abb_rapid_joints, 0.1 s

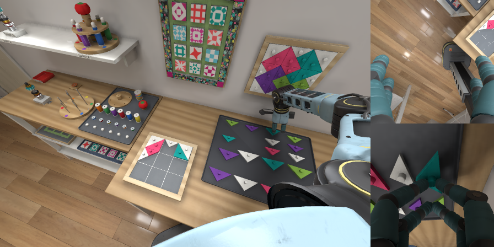R joints 62 69 -96 55 -97 70 -142, 367 -639 58, -25 -23 -94, 68 -73 0, 7, tips 18 -12 131, 19 11 132, -19 6 130, -19 -6 130. L joints 149 46 -131 65 -58 112 -80, 472 390 553, 0 0 -100, 0 -100 0, 112, tips 19 66 131, 19 -66 131, -19 -66 131, -19 66 131. Torso joints 812. Base. Head -21 52. Camera 124 -28 685, 57 -22 -79, -36 -93 0
T_ROB_R: MoveAbsJ [62.3,69.2,-95.9,54.6,-97.2,69.8,-141.9], vmax, fine, tool0;
T_ROB_R: g_MoveTo 6.9;
T_ROB_R: Set_thumb [18.5,-11.7,130.9];
T_ROB_R: Set_index [18.6,11.4,131.5];
T_ROB_R: Set_middle [-18.6,6.0,130.1];
T_ROB_R: Set_ring [-18.6,-5.5,130.3];
T_ROB_L: MoveAbsJ [149.0,45.7,-131.0,64.5,-58.4,111.8,-79.6], vmax, fine, tool0;
T_ROB_L: g_MoveTo 111.7;
T_ROB_L: Set_thumb [18.6,66.1,131.1];
T_ROB_L: Set_index [18.6,-66.1,131.0];
T_ROB_L: Set_middle [-18.6,-66.1,131.0];
T_ROB_L: Set_ring [-18.6,66.1,131.0];
Set_torso [812.1];
Set_base [0.0,0.0,0.0];
Set_head [-21.1,52.0];

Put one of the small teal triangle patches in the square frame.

T_ROB_R: MoveAbsJ [65.8,71.7,-94.8,65.1,-98.4,77.2,-126.8], vmax, fine, tool0;
T_ROB_R: g_MoveTo 0.0;
T_ROB_R: Set_thumb [18.5,-3.2,127.7];
T_ROB_R: Set_index [18.6,-2.9,125.6];
T_ROB_R: Set_middle [-18.6,-4.1,125.3];
T_ROB_R: Set_ring [-18.6,5.0,125.5];
T_ROB_L: MoveAbsJ [149.0,45.6,-131.0,64.4,-58.4,111.7,-79.7], vmax, fine, tool0;
Set_base [-0.2,-0.1,0.0];
